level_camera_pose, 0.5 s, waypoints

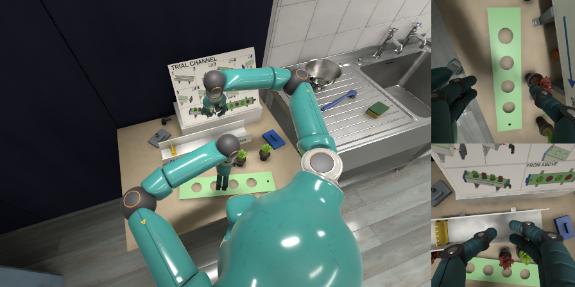R -21 669 645, -2 95 32, 96 -7 27, 18, tips 0 -18 145, 12 17 146, -12 17 146. L 3 762 397, -10 99 9, 2 -9 100, 81, tips 0 50 146, 12 -48 146, -12 -49 147. Base. Camera 933, -2 81 59, 100 2 0
R495667411498595532596493527018t500500500i500500500m500500500 L501691349490599509502491600081t500500500i500500500m500500500 B500500500

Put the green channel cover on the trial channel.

Ri500499500 L499700351494600507499493600106t500514500i500486500m500486500
